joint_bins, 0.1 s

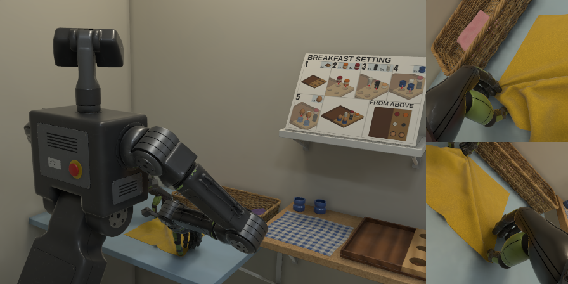R joints 33 38 -87 122 -7 -76 81, 346 -71 18, 11 3 -99, 98 18 11, 30, tips 14 25 124, 21 69 125, 4 70 125, -12 70 121, -28 72 109. L joints 36 36 -53 89 39 -58 20, 515 174 18, -9 3 -100, -92 38 10, 30, tips 15 -24 124, 21 -69 126, 4 -70 125, -13 -70 121, -28 -71 109. Torso joints 474. Base. Camera -708 -872 707, 81 53 -23, 55 -83 2

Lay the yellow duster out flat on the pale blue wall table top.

128 128 128 128 128 128 128 94 128 128 128 128 128 128 128 128 128 128 128 128 128 128 128 128 128 128 128 128 128 128 91 128 128 128 128 128 128 128 128 128 128 128 128 128 128 128 128 128 128 128
